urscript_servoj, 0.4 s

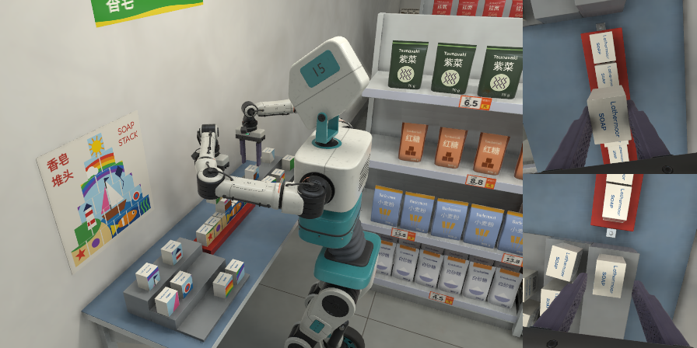R joints 102 51 -98 90 -82 92 -50, 503 -294 185, 0 0 -100, 100 -2 0, 66. L joints 95 15 -83 78 93 -99 -28, 505 48 210, 0 0 -100, 100 -2 0, 46. Torso joints 365. Base. Camera -263 1269 1059, 37 -80 -48, -91 -41 -2
servoj([1.7818, 0.8834, -1.7029, 1.5727, -1.4371, 1.6012, -0.8647]) # right
rq_move(124) # right
servoj([1.6590, 0.2675, -1.4449, 1.3609, 1.6223, -1.7313, -0.4841]) # left
rq_move(164) # left
set_torso([0.365])
set_base([0.000, 0.000, 0.0000])

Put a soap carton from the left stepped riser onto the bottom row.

servoj([1.6930, 0.8905, -1.7309, 1.5893, -1.4931, 1.5061, -0.8659]) # right
servoj([1.5476, 0.2838, -1.5254, 1.3967, 1.5425, -1.6056, -0.4751]) # left
rq_move(176) # left
set_base([0.000, 0.000, -0.0002])
